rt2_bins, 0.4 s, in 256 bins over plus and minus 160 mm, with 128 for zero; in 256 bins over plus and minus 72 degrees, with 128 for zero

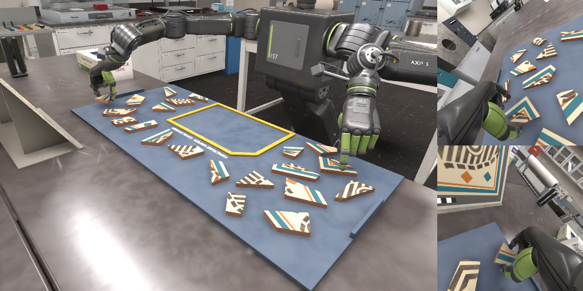R 642 -307 46, 0 -2 -100, 53 -85 2, 22, tips 15 20 125, 15 70 125, 7 44 66, -9 40 59, -21 40 53. L 357 403 51, 2 1 -100, -83 -56 -2, 42, tips 15 -8 124, 15 -86 126, 6 -43 74, -10 -40 66, -22 -39 60. Base. Camera 951 663 399, -56 -66 -49, -77 63 2

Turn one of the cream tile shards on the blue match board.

0 126 130 134 128 128 175 236 128 128 128 128 128 128 128 129 128 127 129 127 128 129 127 128 128 128 128 128 128 143 128 128 128 128 128 128 128 128 128 128 128 128 128 128 128 128 128 128
